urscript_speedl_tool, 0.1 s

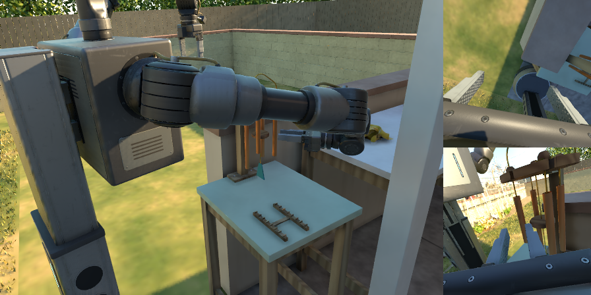R 179 381 945, -94 0 33, 33 0 94, 29. L -130 161 1304, 0 100 0, 64 0 -77, 110. Base. Camera 631, -2 40 92, 100 5 0

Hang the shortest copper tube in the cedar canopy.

speedl(in_tool([-0.006, -0.075, -0.061, 0.00, 0.00, 0.00]), a=5) # right
rq_move(189) # right
speedl(in_tool([0.000, 0.000, 0.000, 0.00, 0.00, 0.00]), a=5) # left
rq_move(0) # left
set_base([0.000, 0.000, 0.00])
